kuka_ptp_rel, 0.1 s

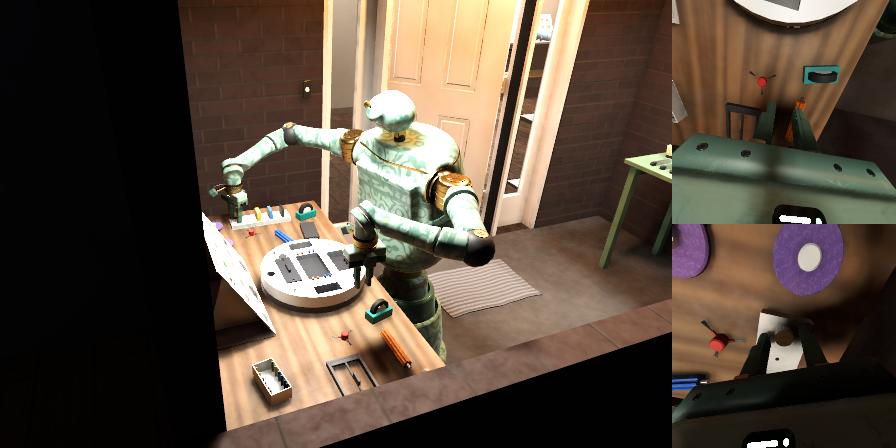R joints 84 79 -91 86 -117 85 -27, 450 -535 35, 0 -1 -100, 18 -98 1, 40. L joints 99 58 -82 119 132 -118 -3, 442 252 179, 0 0 -100, -97 25 0, 24. Torso joints 261. Base. Camera 1227 1141 1022, -53 -69 -49, -80 60 3

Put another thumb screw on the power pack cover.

R: PTP_REL {A1 0.01, A2 -0.05, A3 0.00, A4 -0.07, A5 0.00, A6 0.05, A7 -0.05}
R: GRIP(32.4)
